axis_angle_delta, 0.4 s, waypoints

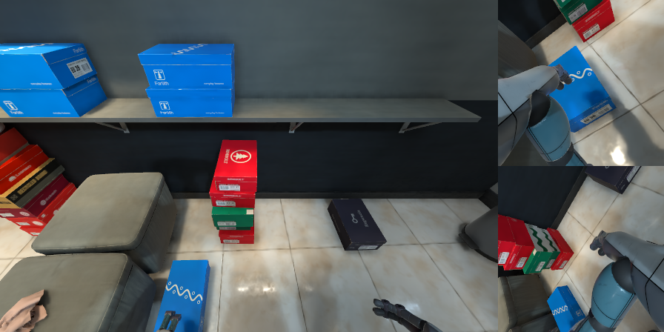R 359 -315 525, 24 94 -23, 66 -34 -67, 119, tips 21 -44 130, 30 160 131, 6 160 131. L 330 273 211, -14 0 -99, -99 0 14, 119, tips 21 44 130, 29 -160 130, 5 -160 132. Base. Head 0 42. Camera 303 0 1101, 74 0 -67, 0 -100 0

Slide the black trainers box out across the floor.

right position: 0.0 0.0 0.0; rotation: -0.75 0.56 0.36 0.1; index: 0.0 0.0 0.0; middle: 0.0 -0.1 0.1
left position: 0.0 0.0 0.0; rotation: 0.55 0.83 -0.01 0.1; thumb: 0.0 0.0 0.0; index: 0.0 0.0 0.0; middle: 0.0 0.1 0.0
base: -10.1 5.3 -0.2
head: 0.1 0.1
